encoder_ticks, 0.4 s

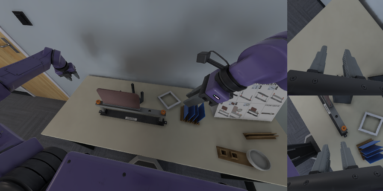R joints 142 61 74 129 102 90 -29, 360 -118 412, 14 37 -92, 93 -35 0, 27. L joints 140 73 31 82 70 79 18, 545 583 243, 28 20 -94, 59 -81 1, 38. Torso joints 758. Base. Camera 124 13 707, 60 11 -79, 18 -98 0
3661,2746,2886,3511,3208,3067,1715,27,3644,2875,2404,2977,2839,2943,2257,38,758,0,0,2048

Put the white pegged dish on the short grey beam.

3689,2880,2795,3529,3051,3133,1802,27,3645,2875,2403,2977,2839,2943,2257,38,758,0,0,2048
